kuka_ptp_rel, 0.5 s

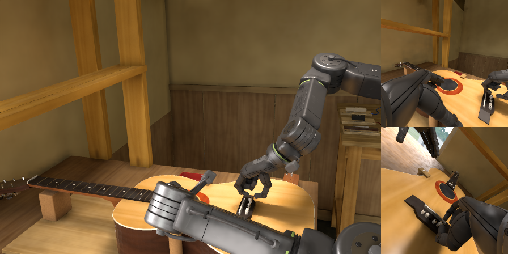R joints 102 4 -110 97 -124 71 -80, 517 96 1014, 7 1 -100, 99 8 7, 5, tips 15 27 91, 15 52 92, 6 36 62, -9 35 53, -18 33 49. L joints 59 47 -39 61 117 -76 -16, 597 270 1075, -25 -68 -68, -87 48 -16, 81, tips 13 10 103, 18 -89 104, 3 -90 105, -11 -90 102, -24 -88 86. Torso joints 767. Base. Camera 318 904 1479, 38 -87 -32, -92 -39 -4

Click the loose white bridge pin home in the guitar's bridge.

R: PTP_REL {A1 0.26, A2 0.22, A3 0.33, A4 1.14, A5 0.67, A6 0.60, A7 0.37}
R: GRIP(4.7)
R: SET_ring({ring_x 0.0, ring_y -1.1, ring_z 2.0})
L: PTP_REL {A1 0.02, A2 -0.03, A3 -0.01, A4 -0.06, A5 -0.01, A6 -0.02, A7 -0.02}
